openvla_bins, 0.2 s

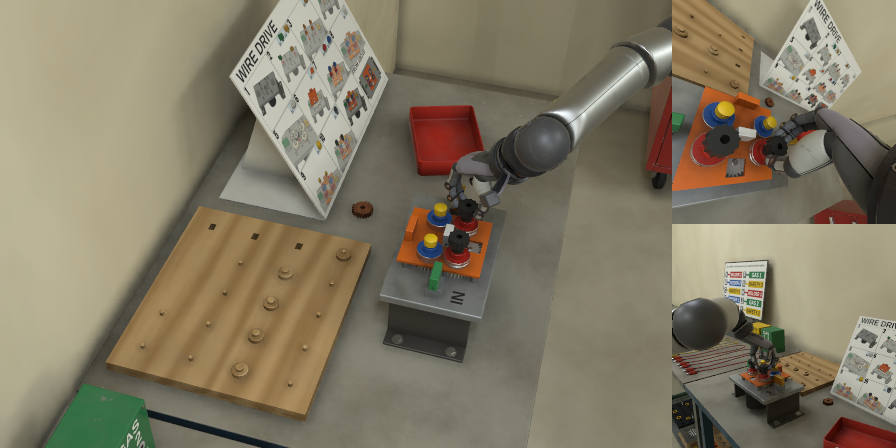R 195 -26 1349, -1 72 70, -61 -56 56, 24, tips 11 21 104, 20 58 105, 4 58 105, -9 37 47. Base. Camera 1075, 1 -71 -70

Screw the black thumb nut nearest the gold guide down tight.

128 128 128 128 128 128 100 128 125 128 128 131 128 128 131 128 128 128 128 128 128 128
